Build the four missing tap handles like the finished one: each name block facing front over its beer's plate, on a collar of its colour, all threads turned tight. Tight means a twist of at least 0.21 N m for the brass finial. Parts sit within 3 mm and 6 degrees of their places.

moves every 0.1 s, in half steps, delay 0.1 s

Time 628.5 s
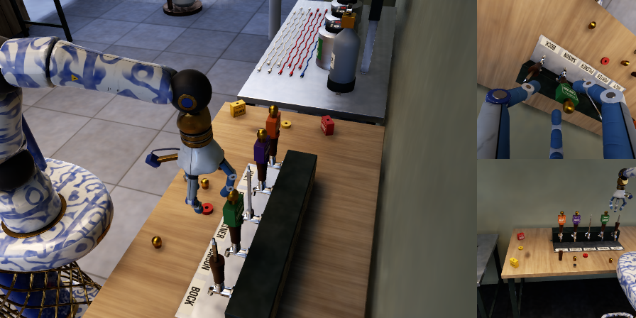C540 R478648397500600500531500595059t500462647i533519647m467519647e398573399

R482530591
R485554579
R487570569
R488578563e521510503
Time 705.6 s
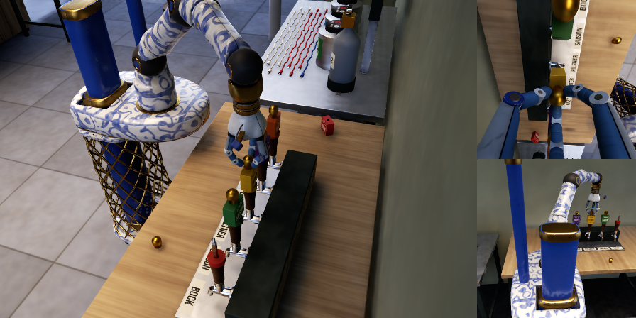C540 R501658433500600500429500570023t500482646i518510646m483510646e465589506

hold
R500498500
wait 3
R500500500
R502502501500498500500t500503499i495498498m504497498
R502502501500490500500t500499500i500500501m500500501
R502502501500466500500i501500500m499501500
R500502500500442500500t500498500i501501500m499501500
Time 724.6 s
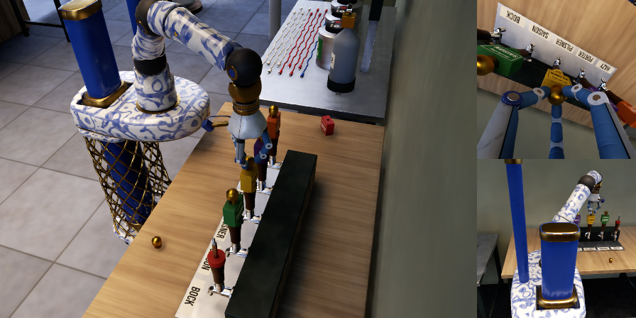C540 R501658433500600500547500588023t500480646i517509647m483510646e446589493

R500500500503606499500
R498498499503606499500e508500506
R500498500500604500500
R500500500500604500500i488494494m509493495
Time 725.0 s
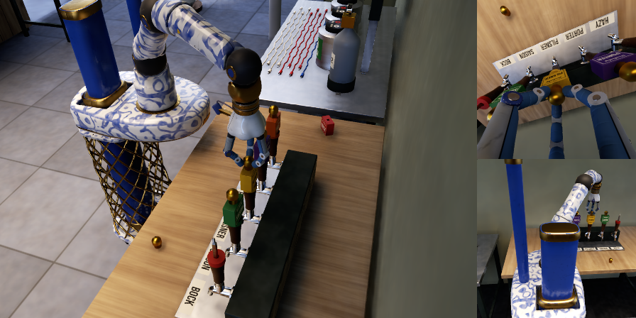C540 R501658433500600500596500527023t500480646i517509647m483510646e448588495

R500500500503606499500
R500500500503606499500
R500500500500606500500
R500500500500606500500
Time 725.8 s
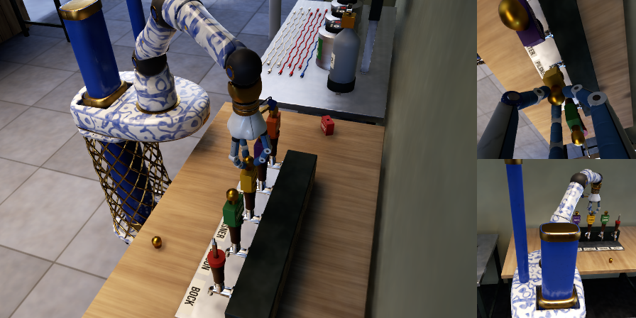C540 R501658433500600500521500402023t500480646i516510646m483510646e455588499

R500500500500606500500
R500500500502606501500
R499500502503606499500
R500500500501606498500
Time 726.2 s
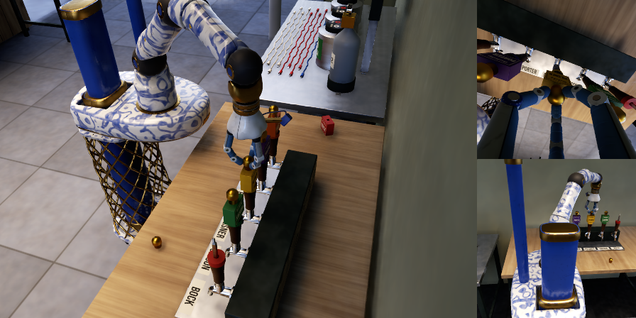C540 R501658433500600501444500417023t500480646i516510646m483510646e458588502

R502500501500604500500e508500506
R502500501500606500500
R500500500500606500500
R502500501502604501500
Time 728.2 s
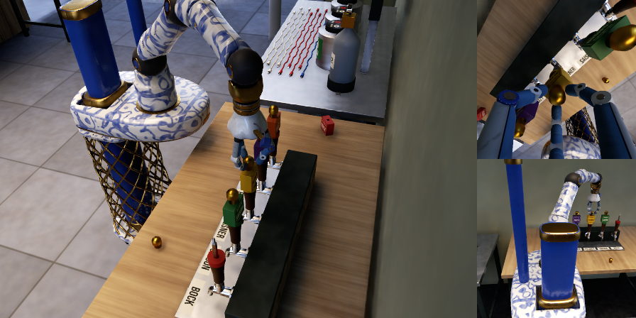C540 R501658433500600500400500498033t500475646i521513647m479512646e462589504

R500498500498396499500
R500498500500394500500
R500500500500394500500
R500500500497394501500
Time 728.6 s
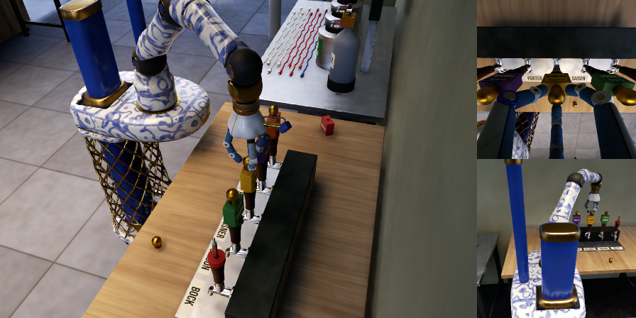C540 R501658433500600501441501419033t500475646i521513647m479513646e458588502

R500500500497396501500
R500500500500396500500
R498500499500396500500
R500498500500396500500
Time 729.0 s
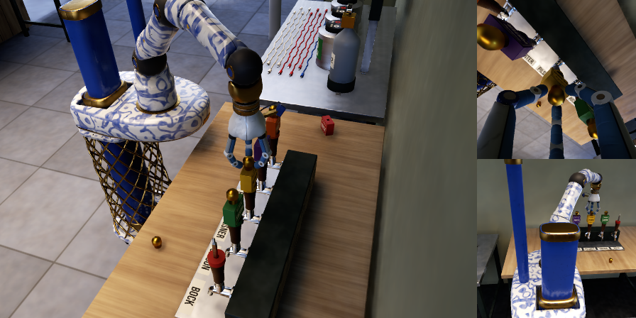C540 R501659433500600500507500400033t500475646i521513647m479513646e456588501

R500498500498394499500e480500486
R500500500498394499500
R497500501499396502500
R500500500499396502500
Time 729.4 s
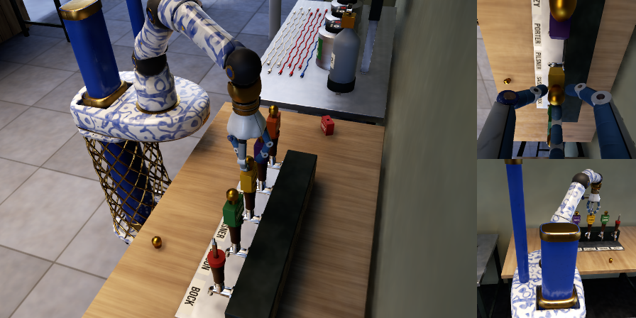C540 R501658433501600500577500436033t500475646i521513647m479513646e452587498

R500500500498394499500t500502500i497498499m502499500
R498500499498396499500t500504500i495497499m504498500
R500498500499396502500t500504500
R502500501499394502500t500504500i496498500m504497500
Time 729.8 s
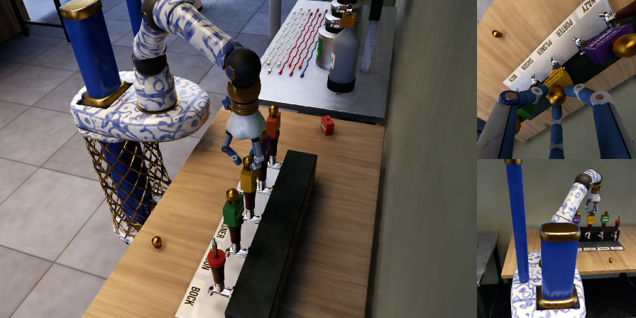C540 R501658433501600500599499512028t500478646i519511646m481512646e449588496

R500500500500398500500t500504500i501500500m504497500
R498500499498412499500t500501500i500499500m500499500
R500500500498434499500t500503499i496496498m505498498
R499500502500488500500t500505497i490493495m509497495
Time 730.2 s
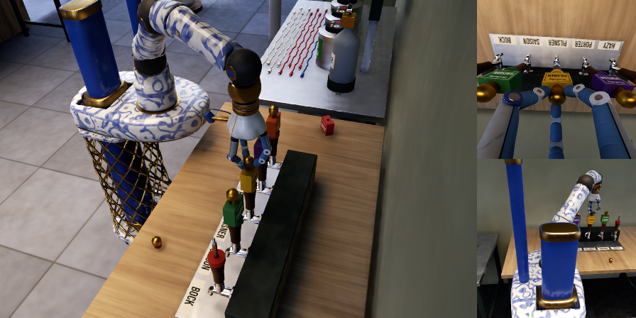C540 R501658433501600500567500574026t500480647i519511647m482509647e447589494

R499500502502544501500t500507497i489493495m511497495
R500498500502580501500t500505497i492495496m509498496
R500498500500598500500t500505498m508497497
R499498502500604500500t500506498i490496496m509496496e507496508
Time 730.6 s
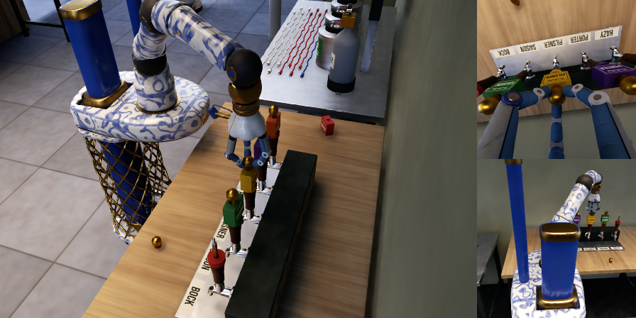C540 R501659433500600500590500545024t500480646i518509646m483510646e448589494

R499498502500604500500i488496495m510495496
R500498500501602498500t500507497i487496495m511494495
R502498501503604499500
R502498501503604499500
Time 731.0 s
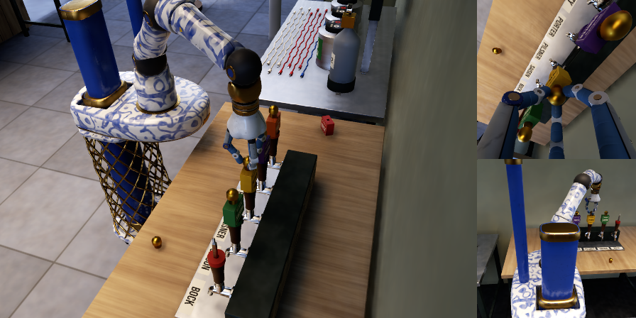C540 R501659433500600500594500467023t500481646i518510646m483510646e450588497

R502500501500604500500
R500500500500604500500
R500498500503604499500
R500498500503604499500
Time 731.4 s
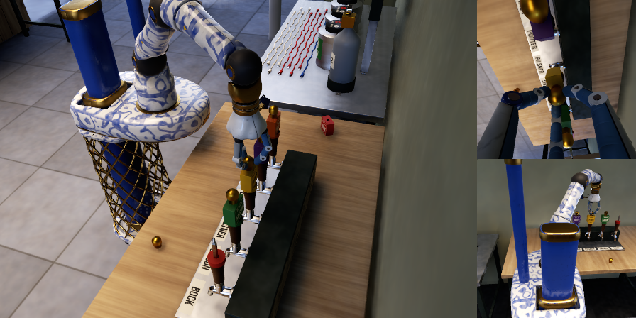C540 R501659433500600500541500409023t500481646i517510646m483509646e454588499

R500500500500600500500
R502500501500588500500
R502498501500570500500m511496495
R500498500500540500500
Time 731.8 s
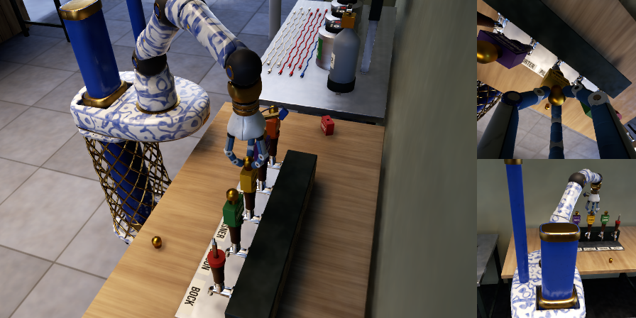C540 R501659433500600500472500404023t500481646i517510646m483510646e457588501

hold
R500498500500502500500
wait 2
Ri487497494
hold
R501498498
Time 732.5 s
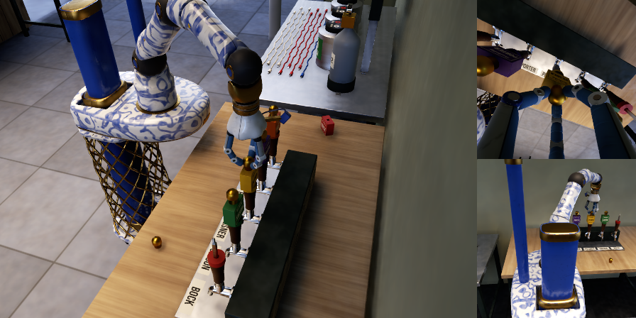C540 R501659433500600500461500408023t500481646i517510647m483510646e457587502

hold
hold
R500498500500518500500t500514494i479492489m520491489
R500498500500536500500t500523487i469486478m530484479
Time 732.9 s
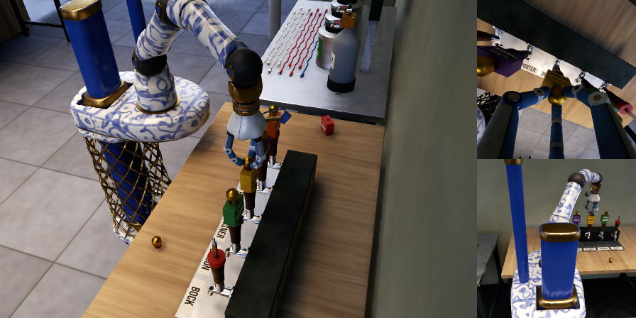C540 R501659433500600500459500409023t500481646i517510646m483510646e457588501

R501498498500540500500t500525485i466484474m533482475
R501498498501542498500i466484474
R500496500501542498500
R500496500500542500500m533482475
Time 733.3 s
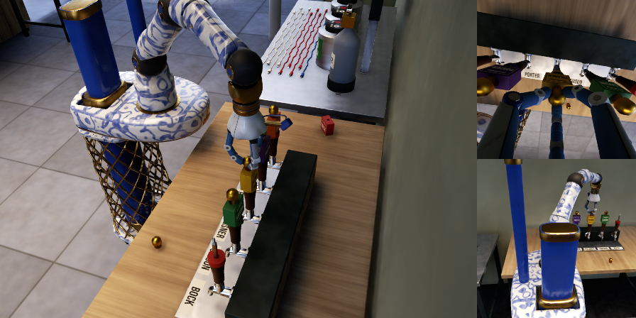C540 R501659433500600500433501426021t500482645i516510646m484510646e459588502

R500496500500542500500
R498496499500542500500
R498496499500542500500
R500496500500542500500
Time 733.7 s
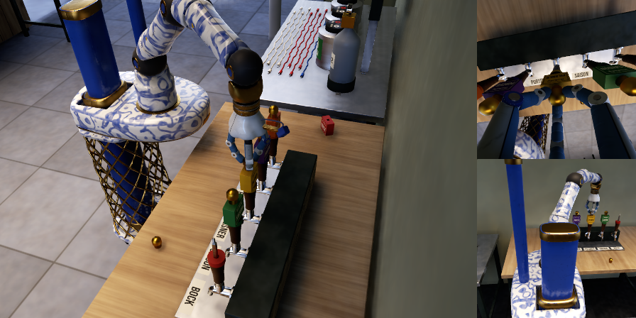C540 R501659433500600500413500450021t500482645i517509646m485511646e460588503

R500496500501542498500i465486474
R498496499501540498500
R498496499500540500500
R500496500500542500500
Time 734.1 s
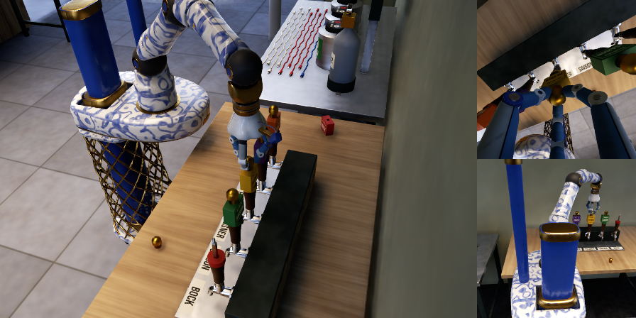C540 R501659433500600500402500480021t500482645i517509646m485511646e461588504

R500496500500542500500i464487474m530479475
R498496499500540500500
R498496499500530500500i463489474
R498496499500520500500
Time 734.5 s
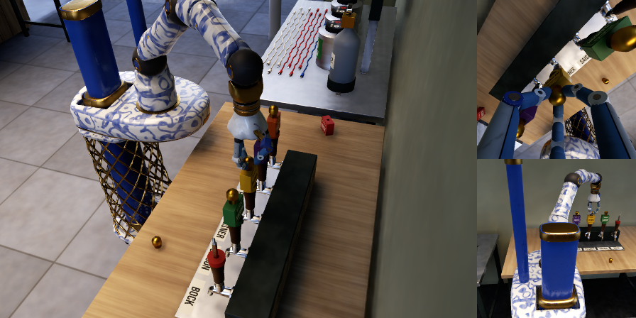C540 R501659433500600500400500510021t500483645i518508646m486512645e463589505

R498496499501516498500
R498496499501516498500
R498496499500514500500i462490474m529477475
R500500500500498500500
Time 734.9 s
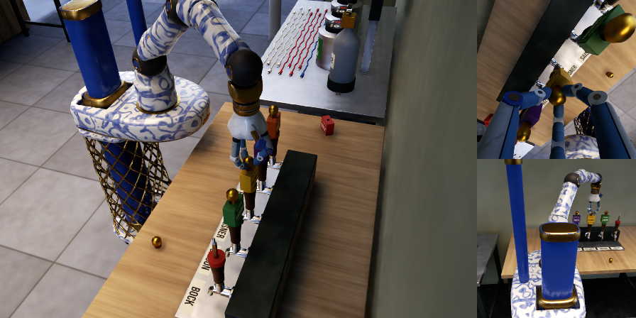C540 R501659433500600500402500521021t500483645i518508646m486513645e463589505

hold
Rt501523487i462491474
hold
hold
R500498500500494500500t501517491i469489481m524483483
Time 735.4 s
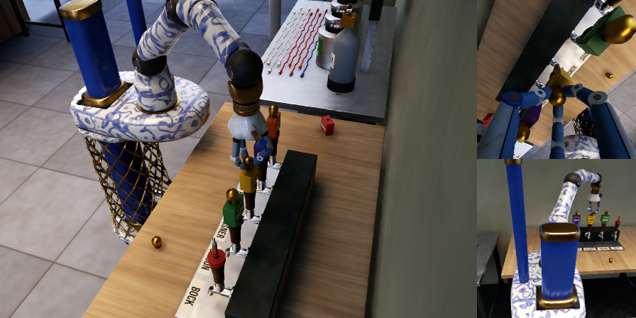C540 R501659433500600500402500519021t500483645i517509646m485512645e463589505

R500498500500486500500t500506498i489497496m509493496
R499500502500482500500t500499500i501500500m500501500
R499496502500478500500m501500500
R501478503500484500500t500500499m500501499
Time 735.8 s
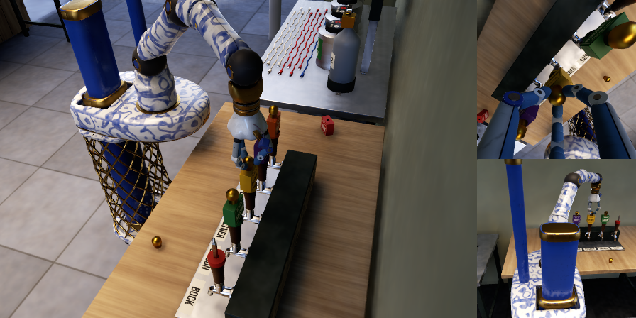C540 R501659433500600500400500510023t500481646i518509646m484511646e463589505

R505456509500492500500t500500499i500500499m500501499
R519448535500488500500t500496499i503502499m496503499
R536456564500478500500t500488501i509506500m489505501
R546472581500470500500t500485501i512508501m486506501
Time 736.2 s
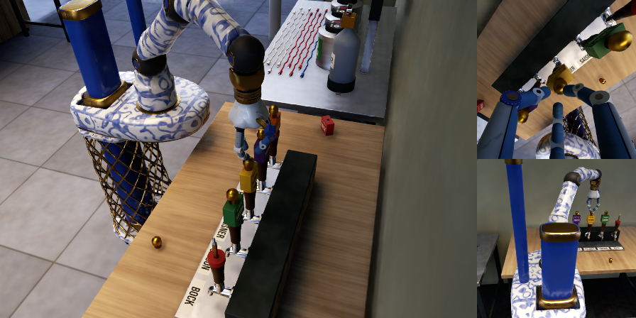C540 R503651437500600500400500498026t500480645i519510646m483513645e462586507

R550490590500468500500t500488501
R551498593500468500500t500493501
R553500594500466500500m497501500
R551500593500466500500i501501500m498500500
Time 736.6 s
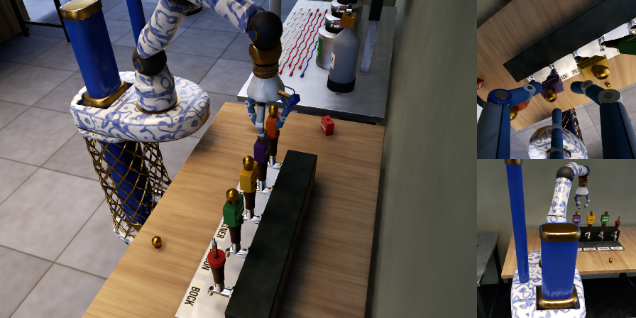C540 R514648456500600500403500475054t500465646i530517647m470518646e462579519

R551500593502466501500
R553502594502466501500
R553504594501466498500
R551512593501466498500
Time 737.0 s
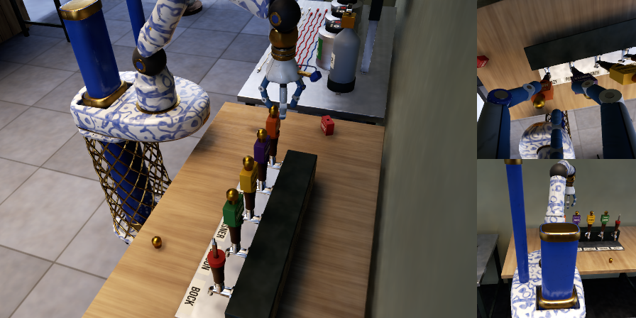C540 R528648479500600500415500447056t500464647i531518647m469518646e463576530

R549522589500464500500
R550532587502464501500
R549540585502466501500
R547550579500466500500
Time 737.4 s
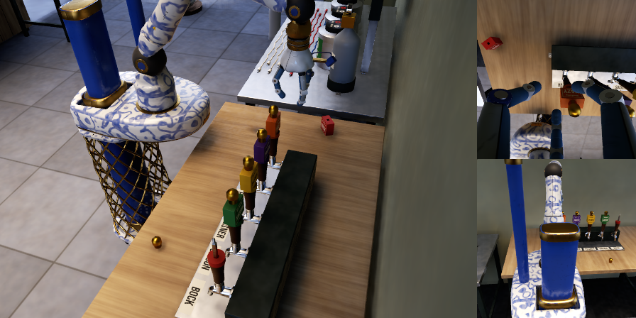C540 R537653497500600500430500428056t500464647i531518647m468518646e466577534

R545556579501466498500
R541560577501466498500
R542562575501466498500
R543562573501466498500
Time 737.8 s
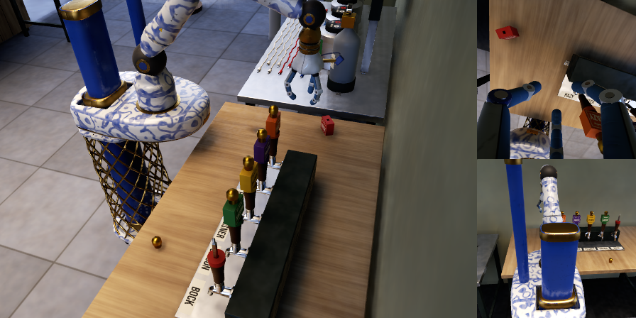C540 R547665515500600500452500412057t500464647i531518647m468518646e472580538

R543564573500466500500
R542562575500466500500e539536512
R540562574501466498500
R541562572501468498500
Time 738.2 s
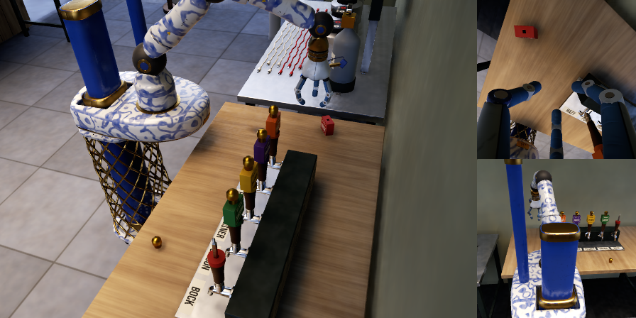C540 R557679531499600500477500403057t500464647i531518647m468518646e482588542

R542562575501468498500
R544564576501466498500
R541562572499466497500
R541562572499466497500
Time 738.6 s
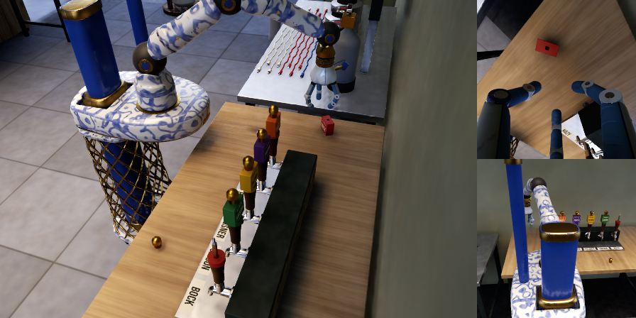C540 R567695550499600500506500400057t500464647i531518647m468518646e493603549

R540558570501468498500
R531546557501476498500
R520532538501484498500
R509516518501490498500
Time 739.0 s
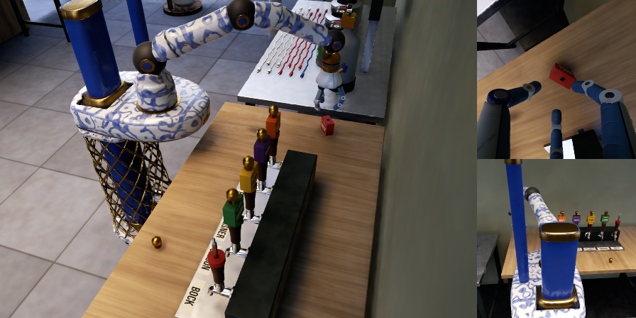C540 R575706563500600500525500403057t500464647i531518647m468518646e499614554

hold
R500498500
hold
hold
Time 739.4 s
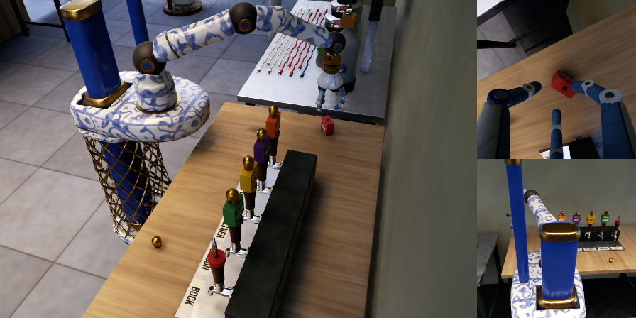C540 R576708565500600500530500404057t500464647i531518647m468518646e500617555

hold
R502518492500506500500t500501500i499499500m501499500
R504540486500512500500t500507498i492495498m508495498
R505554489500510500500t500502500i498499500m502499500
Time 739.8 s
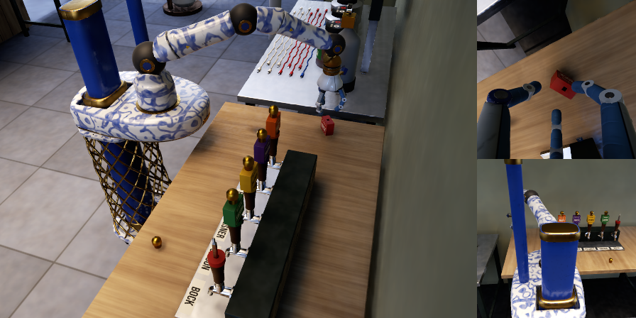C540 R576711564500600500527500404056t500464647i531518647m469518646e500618554

R503556493500504500500t500505499i494497499m506497499
R501544498500502500500t500498501i502501501m498501501
R500530500
R498514499
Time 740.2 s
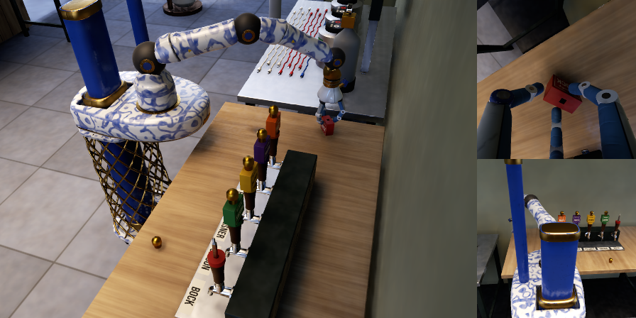C540 R577722563500600500523500403047t500468646i527515646m473516646e503625554

hold
R500498500i501501500
hold
Rt500503500i497499500m502499500
Rt500505500i496498500m504498500
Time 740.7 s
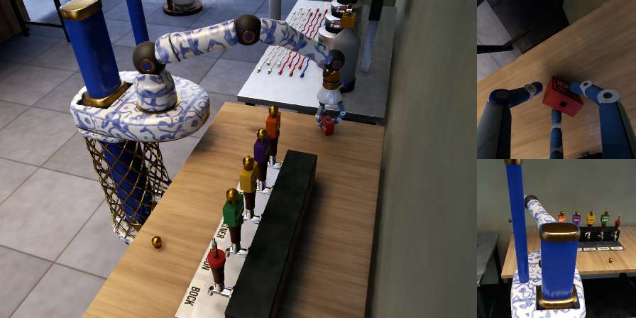C540 R577723563500600500523500403051t500466647i529517647m471517647e503626554

Rt500505500
Rt500505500i496497500m504498500
Rt500505500i496497500m504498500
Rt500505500i496497500m504498500
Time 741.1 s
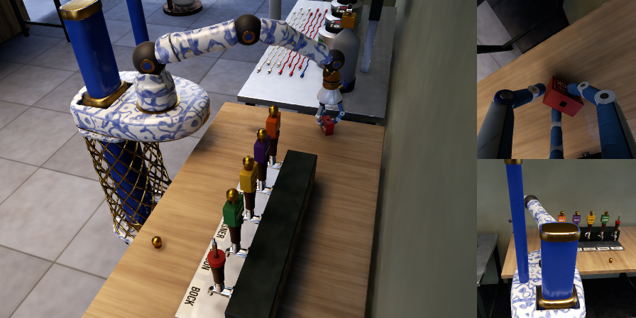C540 R577723563500600500523500403040t500472647i525514647m475514646e503626554

Rt500505500i496498500m504498500
Rt500505500i495498500m504498500
Rt500500499i499500500m502499500
Rt500503498i495497498m504497498
Rt500506497i491495496m509495496
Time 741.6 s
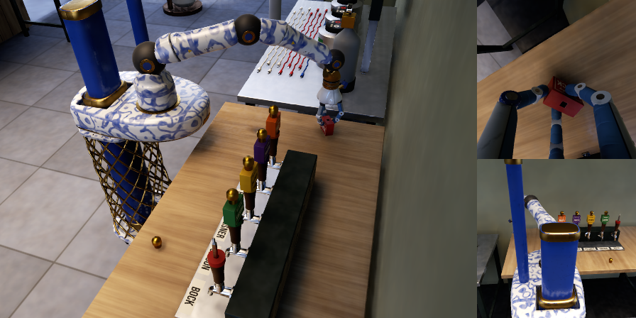C540 R577723563500600500523500403033t500476647i522512647m478513647e503626554

Rt500509497i488493495m512494495
R500496500i489494495
R500478500i489494495
R499456497
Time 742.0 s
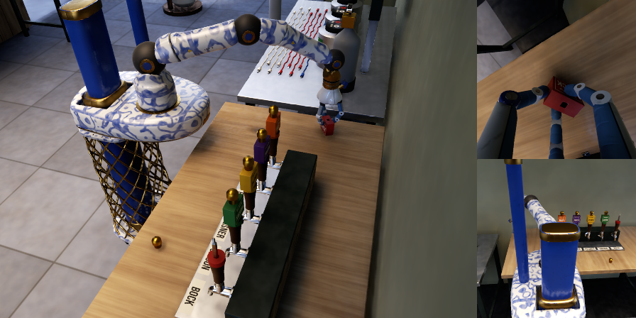C540 R577722563500600500523500403030t500479646i521511647m479512646e503626554

R494432490500496500500
R491412482500492500500
R487404476500490500500
R485402471500490500500
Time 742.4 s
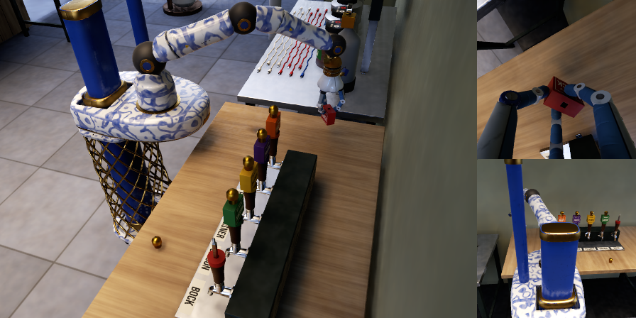C540 R575706560501600500527500404030t500479646i521511646m479512646e500616553

R485402471499490502500
R485402471499490502500
R485404471499490502500
R484402473499490502500
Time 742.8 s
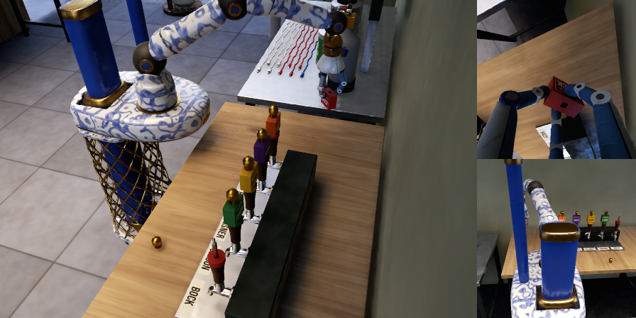C540 R572684554501600500534500406030t500479646i521511646m479512646e493603549

R486402473500488500500
R487404472500488500500t500506498i488495495
R485404471499490502500
R485404471499490502500
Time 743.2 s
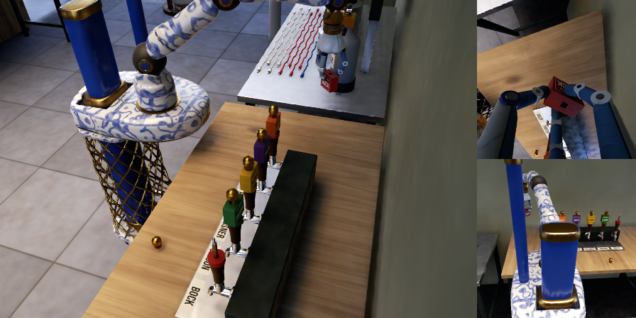C540 R569662547501600500542500409030t500479646i521511646m479512646e488595546

R486406473500490500500
R488410474500490500500
R490430480499492502500i488496495m512496495
R493454488499494502500
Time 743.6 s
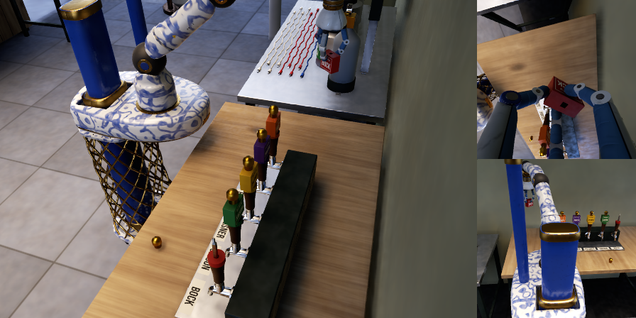C540 R566642541501600500549500413030t500479646i521511646m479512646e485592544

R496478494
hold
hold
R500500500
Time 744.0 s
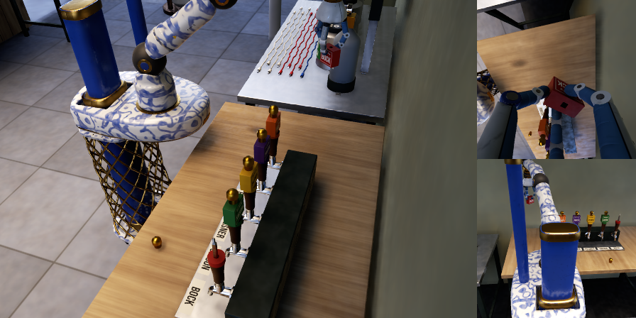C540 R565638540500600500551500414030t500479646i521511646m479512646e486592544

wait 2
B500499500
B499495500
B499490500
B498485500
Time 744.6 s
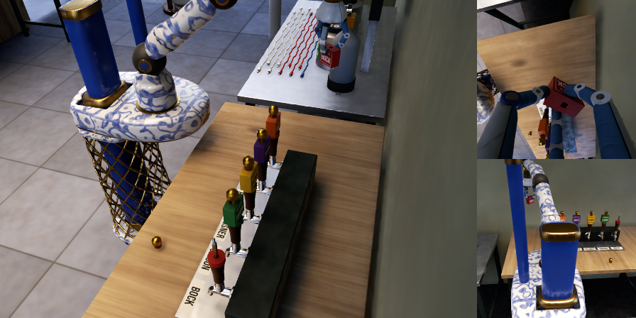C540 R565638540500600500551500414030t500479646i521511646m479512646e485593543

B497480500
B497476500
B496471499
B496466499
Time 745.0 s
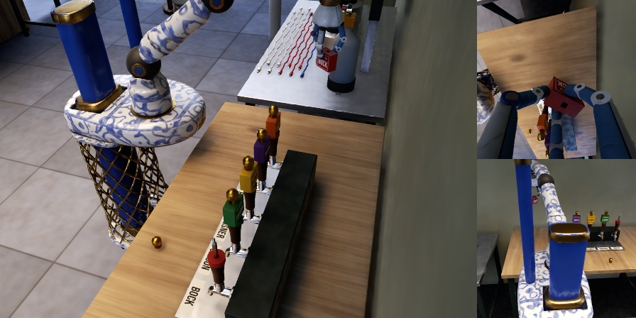C540 R561638532500600500551500414030t500479646i521511646m479512646e482593535

B495462500
B495459500
B494456499
B493452499
